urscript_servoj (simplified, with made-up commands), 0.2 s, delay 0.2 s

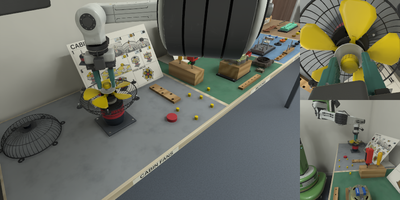R joints 57 80 -93 107 -100 90 82, 750 -14 183, -1 0 -100, 53 85 0, 38. Torso joints 517. Base. Camera 175 215 531, 65 -48 -59, -63 -78 -7
servoj([0.9906, 1.4010, -1.6238, 1.8635, -1.7447, 1.5732, 1.4356])
rq_move(151)
set_torso([0.517])
set_base([0.000, 0.000, 0.0000])

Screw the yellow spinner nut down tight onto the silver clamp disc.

servoj([0.9914, 1.4565, -1.6705, 1.8687, -1.7085, 1.5068, 0.5594])
set_base([0.000, 0.000, -0.0002])
